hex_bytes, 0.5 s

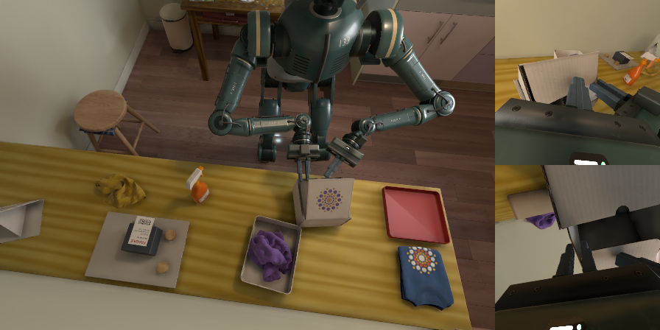R 198 820 339, 0 22 -98, 100 -1 0, 14. L 272 784 339, -62 25 -74, -77 0 64, 0. Base. Camera 979, 0 90 43, 100 0 0

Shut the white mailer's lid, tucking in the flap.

47D7CC66A50391B709F11800800800800800800F7B800800800
